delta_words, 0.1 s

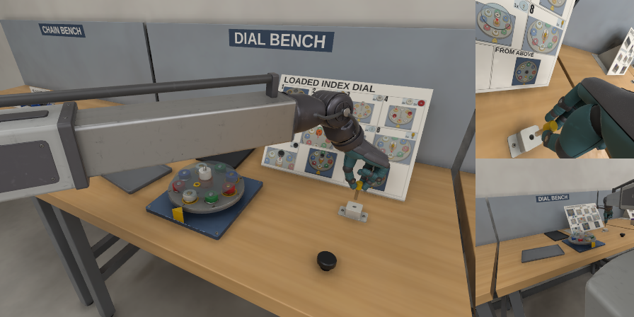R 278 398 564, 0 100 0, 99 0 17, 9, tips 15 35 122, 23 60 122, 6 58 123, -8 29 68, -17 31 60. Base. Camera 494, -1 50 87, 100 3 0

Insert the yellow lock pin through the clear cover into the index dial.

R left 5 up 3 away 1 close 9t499505498i500499500m500496498r500501501l500500503 B500500500
